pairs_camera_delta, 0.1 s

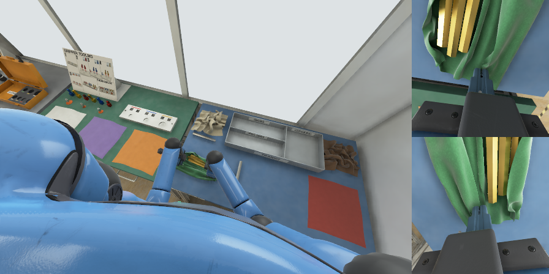R 39 212 893, 0 51 86, 32 -82 48, 2. L -154 151 930, 1 51 86, -32 82 -48, 2. Base. Camera 896, 0 -51 -86

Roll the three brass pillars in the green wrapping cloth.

R: position x=-1 y=+1 z=-3 rotation rx=+0.1 ry=+0.0 rz=+0.0 grip=-2 | L: position x=-2 y=+2 z=-3 rotation rx=+0.0 ry=+0.0 rz=-0.1 grip=-2 | base forward=+0 left=+0 turn_left=+0.0
